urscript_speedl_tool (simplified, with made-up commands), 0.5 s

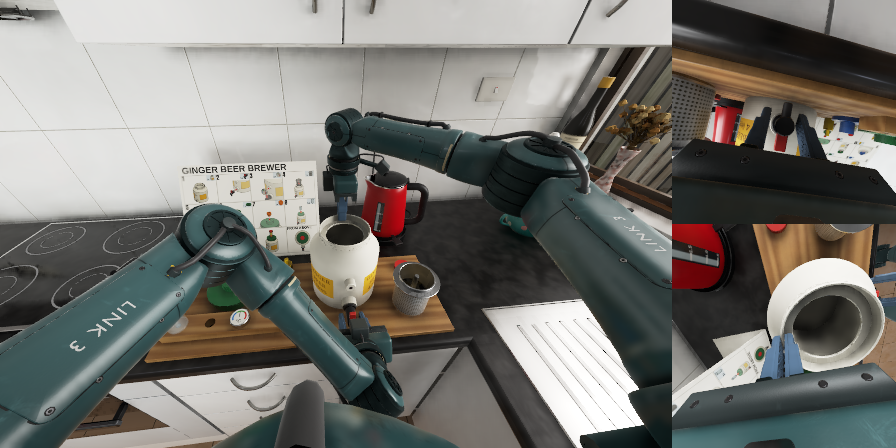R 14 323 464, -1 100 3, 11 3 -99, 5. L 36 487 278, -9 51 85, -100 -1 -10, 36. Base. Camera 536, 0 61 80, 100 0 0

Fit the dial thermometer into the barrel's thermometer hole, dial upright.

right: speedl(in_tool([0.000, 0.000, 0.000, 0.00, 0.00, 0.00]), a=5)
right: rq_move(255)
left: speedl(in_tool([-0.081, 0.045, -0.097, -0.01, 0.26, 0.00]), a=5)
left: rq_move(110)
set_base([0.000, 0.000, 0.000])
